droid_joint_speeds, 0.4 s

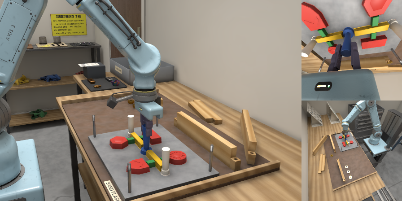R joints 21 22 6 117 -17 47 -24, 473 -116 96, 0 -1 -100, 0 100 -1, 23. Torso joints 457. Base. Camera 162 -840 445, 39 86 -32, 91 -41 1

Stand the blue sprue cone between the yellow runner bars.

[0.00, 0.00, 0.00, 0.00, 0.00, 0.00, 0.00, 0.47, 0.000, 0.000, 0.000, 0.000]
